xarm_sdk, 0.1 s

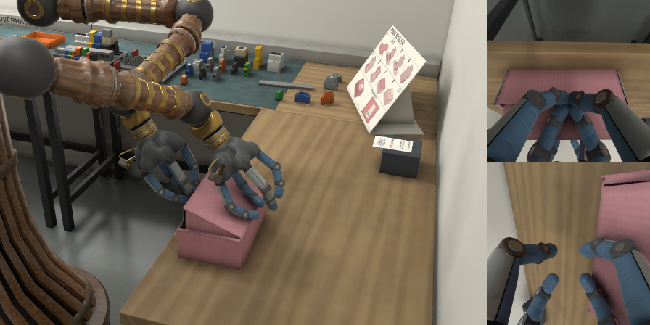R 857 -62 966, 62 2 -78, -57 69 -44, 56, tips 0 -38 179, 38 0 179, 1 38 179, -37 0 179. L 657 -56 943, 56 2 -83, -61 69 -39, 6, tips 0 13 179, 13 0 180, 0 -13 180, -13 0 180. Base. Camera 1129 -1169 1707, -25 84 -49, 95 30 2
right.set_servo_cartesian([856.9, -61.9, 966.0, -150.7, 26.4, -126.6])
right.set_gripper_position(243)
right.move_thumb(0.0, -37.5, 179.1)
right.move_index(37.9, -0.3, 178.9)
right.move_middle(1.0, 38.0, 179.4)
right.move_ring(-37.4, -0.2, 178.6)
left.set_servo_cartesian([657.1, -56.3, 943.0, -154.6, 23.3, -128.2])
left.set_gripper_position(26)
left.move_thumb(0.0, 12.8, 179.2)
left.move_index(13.4, 0.2, 179.6)
left.move_middle(-0.4, -12.7, 179.7)
left.move_ring(-12.8, -0.3, 179.7)
base.move(0.0, 0.0, 0.0)

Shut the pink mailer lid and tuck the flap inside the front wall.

right.set_servo_cartesian([855.6, -64.3, 963.9, -148.0, 27.8, -125.3])
right.set_gripper_position(268)
right.move_thumb(0.0, -36.8, 179.0)
right.move_index(38.7, 0.1, 179.3)
right.move_middle(3.3, 43.6, 181.0)
right.move_ring(-37.5, -0.2, 178.6)
left.set_servo_cartesian([635.4, -38.1, 954.2, -149.5, 26.8, -126.5])
left.set_gripper_position(50)
left.move_thumb(0.0, 14.9, 178.7)
left.move_index(15.2, 0.4, 178.7)
left.move_middle(-1.8, -15.0, 179.2)
left.move_ring(-15.9, -0.3, 179.2)
